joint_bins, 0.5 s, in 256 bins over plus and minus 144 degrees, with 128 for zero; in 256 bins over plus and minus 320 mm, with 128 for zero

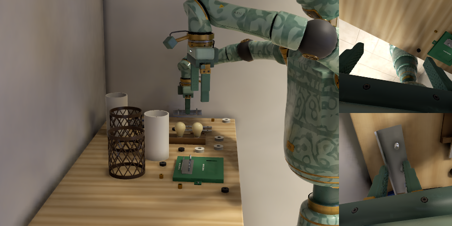R joints 67 78 -83 51 -107 85 -44, 357 -700 956, -1 -1 -100, 15 99 -1, 28. L joints 126 36 -107 75 157 -123 80, 517 252 1280, 0 0 -100, 0 -100 0, 110. Torso joints 413. Base. Camera 802 1509 1593, -15 -95 -28, -99 16 0

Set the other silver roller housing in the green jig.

136 131 131 152 116 140 131 45 128 128 128 128 128 128 128 255 128 128 128 128
